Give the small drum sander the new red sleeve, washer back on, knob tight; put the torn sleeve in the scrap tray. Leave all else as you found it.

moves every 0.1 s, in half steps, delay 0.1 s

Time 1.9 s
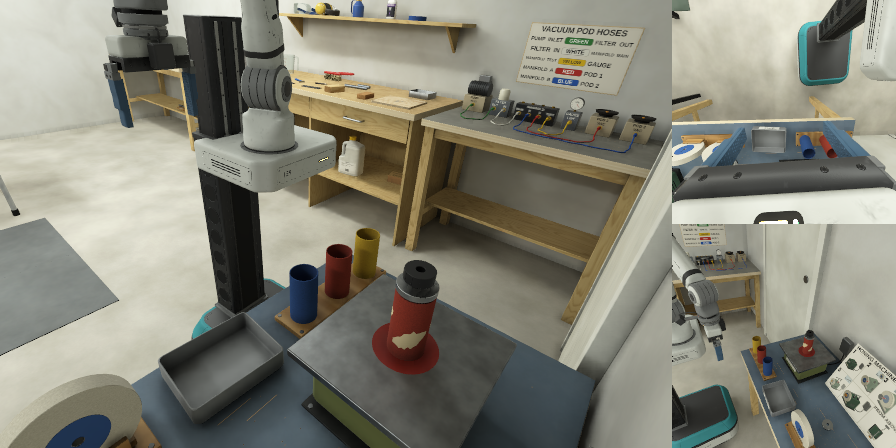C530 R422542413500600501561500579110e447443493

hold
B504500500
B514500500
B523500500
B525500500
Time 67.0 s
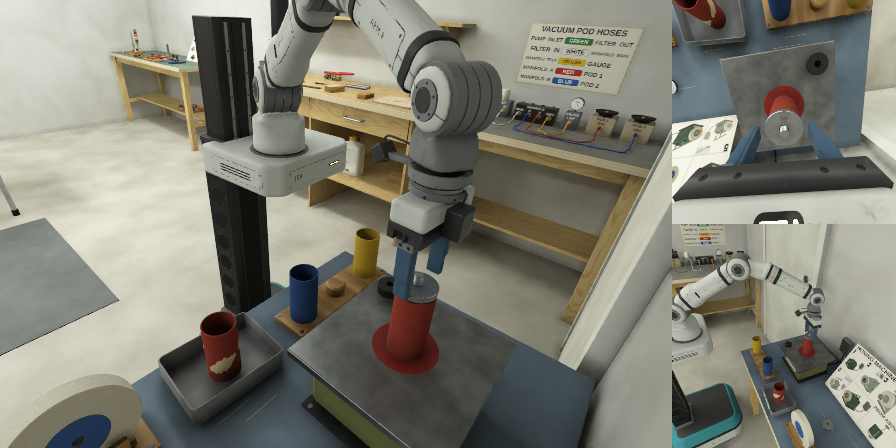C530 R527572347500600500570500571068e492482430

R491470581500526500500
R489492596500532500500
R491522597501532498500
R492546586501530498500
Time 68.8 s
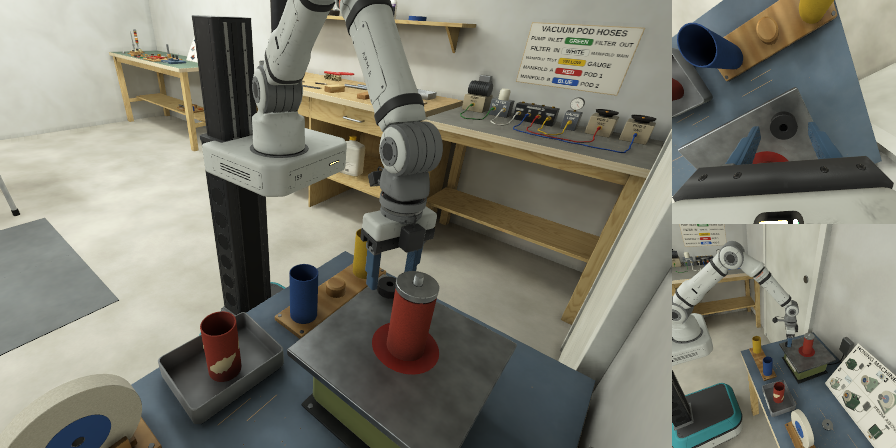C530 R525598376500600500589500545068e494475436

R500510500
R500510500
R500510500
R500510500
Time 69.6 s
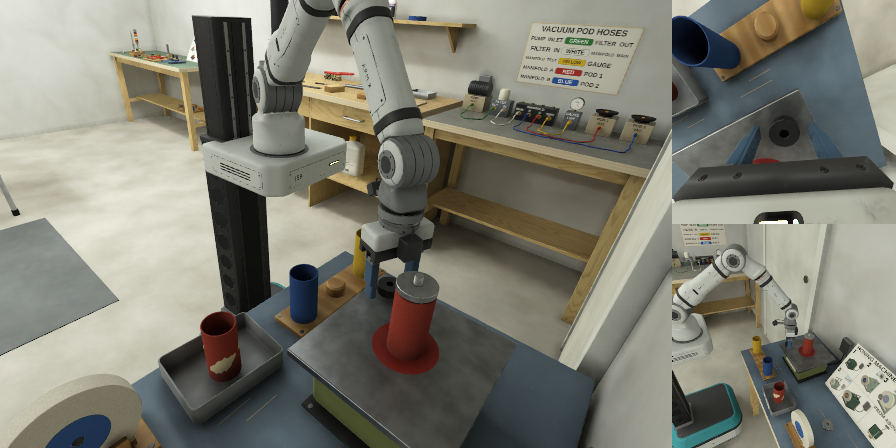C530 R524602376500600500589500545068e495478435

R500508500
hold
hold
hold
R500500500500500500460
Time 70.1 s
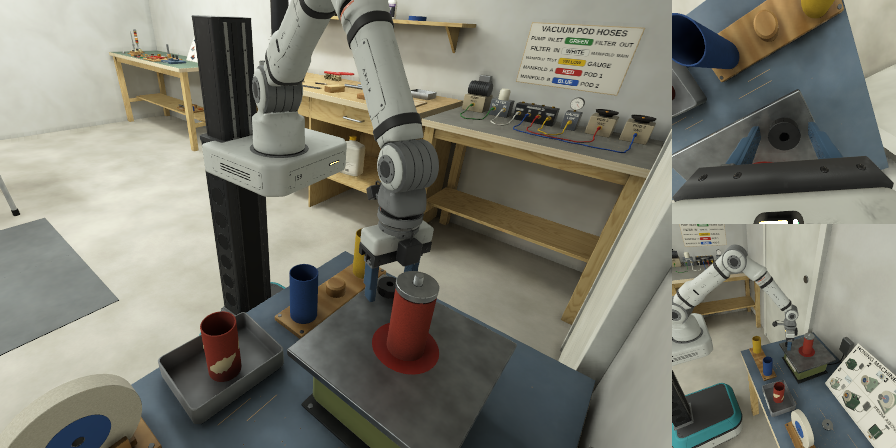C530 R524603376500600500589500545068e495478434

R500500500500500500460
R500500500500500500460
R500498500500500500460
R500498500500500500460
R500500500500500500460
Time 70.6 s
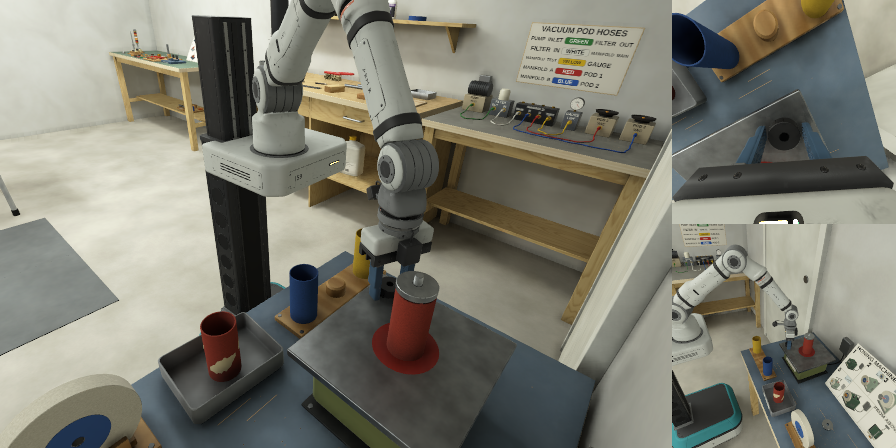C530 R525603375500600500589500545041e495478434

R500500500500500500490
R500500500500500500490
R500486500500496500490
R500464500500488500500
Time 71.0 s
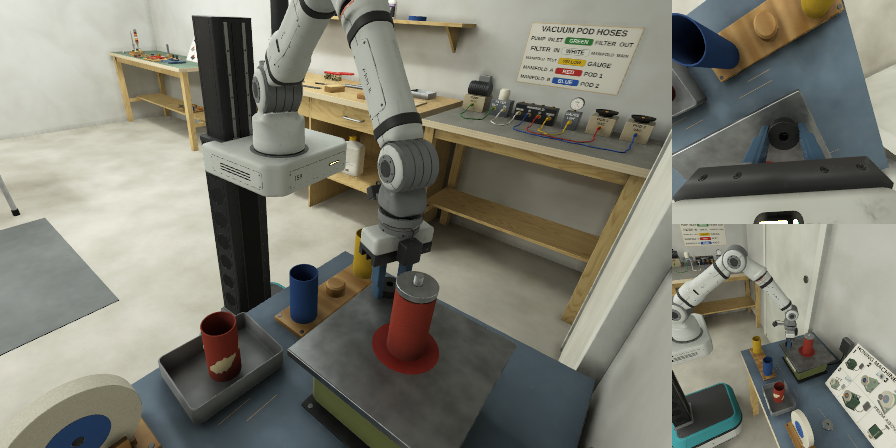C530 R525603375500600500589500546039e495478434

R499432502500478500500
R499404502500470500500
R500386500500462500500
R499382497500454500500
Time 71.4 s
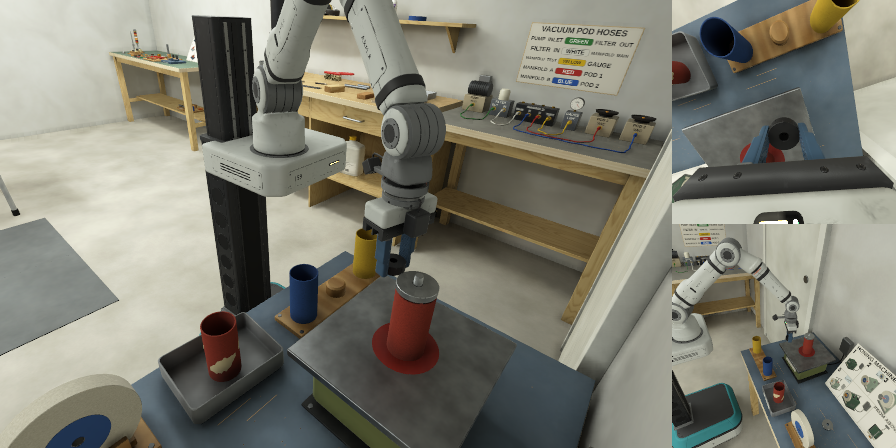C530 R525588375500600500580500560039e492472439

R502396485500436500500
R502418469499412502500
R504448454499392502500
R505470445499384502500
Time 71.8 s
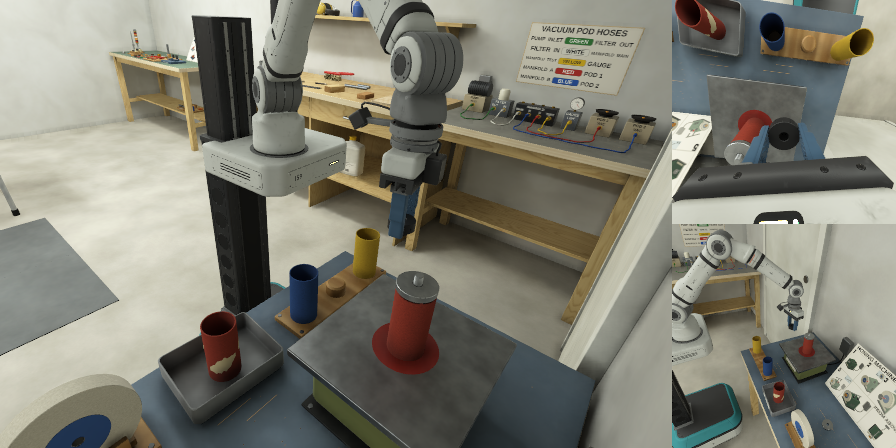C530 R525567370500600500529500596039e489466445

R506486443500384500500
R506496443500384500500
R506500443498382499500
R504500442497382501500
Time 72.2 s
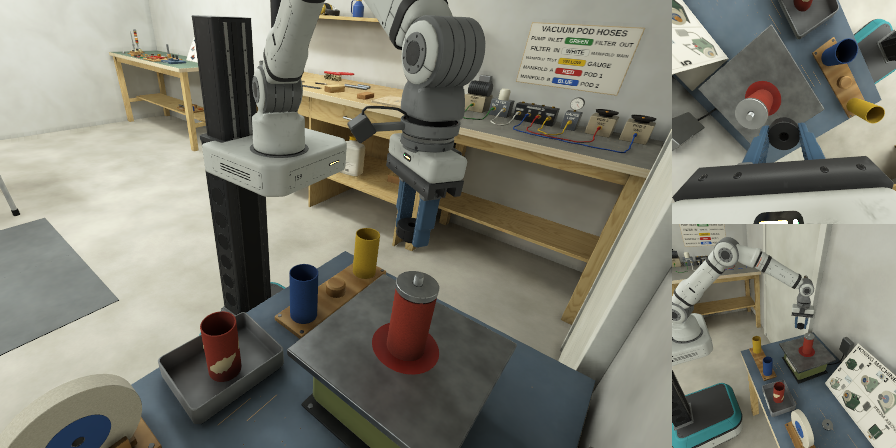C530 R526565358500600501448500586039e490473437

R503502444497384501500
R504506451499384502500
R504512463500384500500
R503520479498388499500
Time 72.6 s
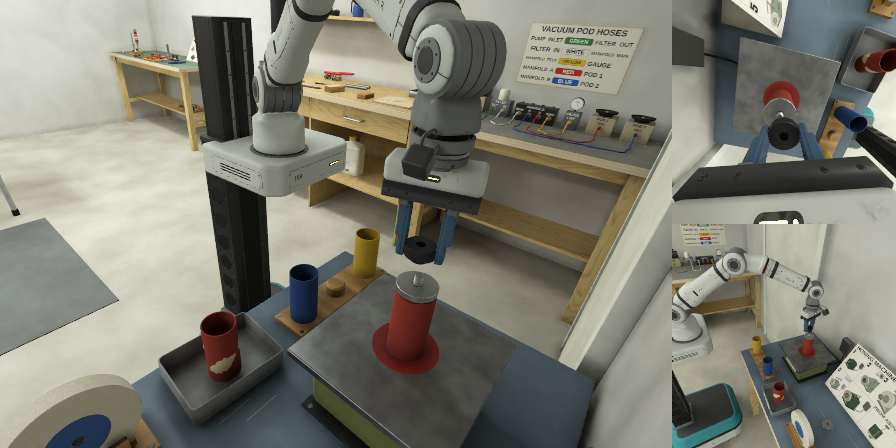C530 R527567348500600501402499520039e492482430

R501520491498414499500
R499512497500456500500
R500502500500488500500
hold
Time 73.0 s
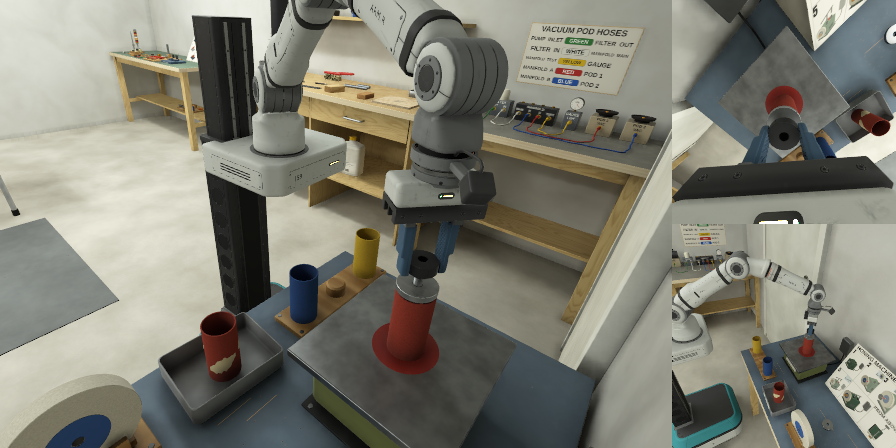C530 R527570346500600500402500480039e492484428

hold
hold
R500502500
R499504502
R499506502
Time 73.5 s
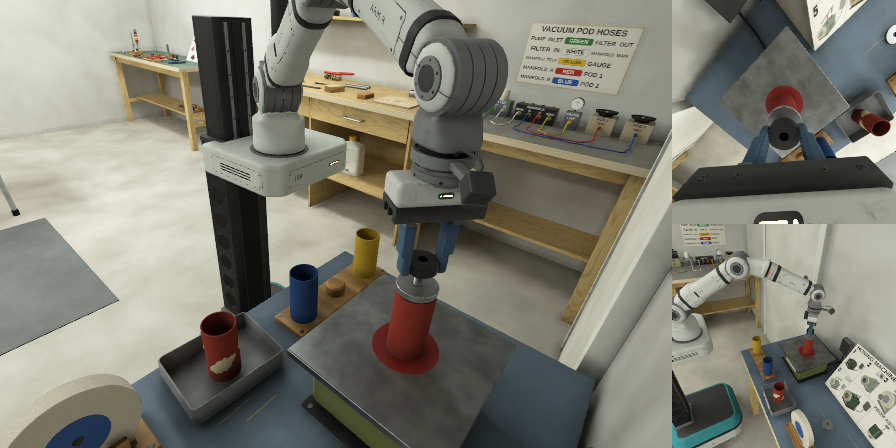C530 R527570347500600500402500481039e492483428

R500508500
R500508500
R500508500
R500508500
